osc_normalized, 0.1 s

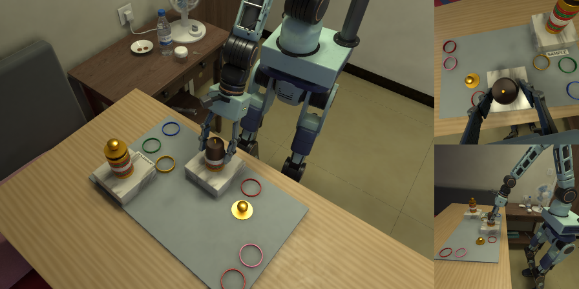R 535 -19 117, 37 -1 -93, -3 -100 0, 69. Base. Camera 1002 274 830, -53 -33 -78, -53 85 0

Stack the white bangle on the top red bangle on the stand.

[0.000, 0.000, 0.000, 0.000, 0.000, 0.000, -0.10, 0.000, 0.000, 0.000]
